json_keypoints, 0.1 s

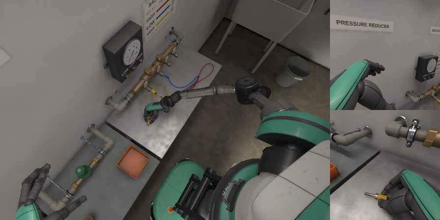R 488 -170 15, -14 52 -84, 97 23 -2, 1, tips 15 36 125, 16 59 126, 6 45 63, -10 43 56, -22 42 51. L 458 224 488, 21 -73 -65, -91 9 -40, 96, tips 15 12 123, 21 -106 124, 4 -106 125, -13 -107 122, -28 -104 102. Base. Camera 273 119 990, 17 -37 -91, -83 -55 7
{"right": {"points": [504.8, -233.0, 115.7, 477.9, -172.4, 15.0, 498.8, -167.6, 14.7], "thumb": [15.2, 35.6, 124.8], "index": [15.6, 59.3, 125.8], "middle": [6.2, 44.9, 62.7], "ring": [-10.4, 42.6, 55.7], "little": [-22.0, 41.5, 50.8]}, "left": {"points": [432.3, 311.2, 566.1, 405.0, 229.0, 464.9, 510.7, 218.3, 511.6], "thumb": [15.0, 12.0, 123.1], "index": [21.1, -105.6, 124.2], "middle": [4.0, -106.2, 125.3], "ring": [-12.6, -106.9, 121.5], "little": [-28.1, -104.4, 102.2]}, "base": [0.0, 0.0, 0.000]}

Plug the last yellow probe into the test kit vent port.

{"right": {"points": [503.6, -233.2, 109.5, 477.2, -172.8, 8.7, 496.9, -168.2, 8.3], "thumb": [15.6, 44.4, 122.4], "index": [16.5, 50.7, 123.0], "middle": [6.1, 44.9, 63.3], "ring": [-10.6, 42.5, 55.7], "little": [-22.0, 41.5, 51.7]}, "left": {"points": [432.4, 311.1, 566.1, 405.1, 228.9, 464.8, 510.8, 218.2, 511.5]}, "base": [0.2, 0.0, 0.000]}
